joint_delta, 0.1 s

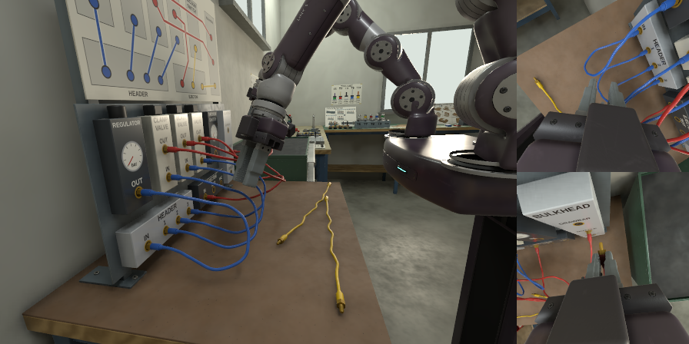R joints 19 33 -1 88 14 38 -29, 584 -336 278, 43 0 -90, 1 -100 0, 11. L joints -12 9 31 102 -44 30 100, 469 178 191, 31 28 -91, 77 -64 6, 25. Torso joints 767. Base. Camera 334 647 330, 22 -94 -25, -98 -21 -4

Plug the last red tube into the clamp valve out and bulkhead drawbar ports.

R500500500500501500499489 L434519571477461543709500 B500500500
